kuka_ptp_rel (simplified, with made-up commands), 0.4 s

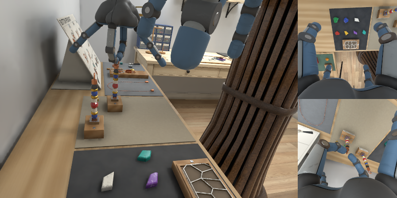R joints 36 95 -98 100 -87 82 -164, 689 -122 166, 0 0 -100, 68 74 0, 14, tips 0 -17 163, 146 0 157, 0 16 163, -146 0 158. L joints -40 93 80 95 -86 -98 58, 752 278 292, 11 -4 -99, 38 -92 8, 195, tips 0 110 179, 110 0 179, 0 -110 179, -110 0 179. Torso joints 353. Camera 952 411 319, -55 -72 -42, -82 56 12

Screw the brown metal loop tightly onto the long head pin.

R: PTP_REL {A1 0.07, A2 -0.57, A3 -0.49, A4 0.00, A5 -0.57, A6 -0.59, A7 -1.95}
R: GRIP(13.9)
L: PTP_REL {A1 -0.03, A2 0.00, A3 -0.01, A4 0.06, A5 0.00, A6 0.00, A7 -0.03}
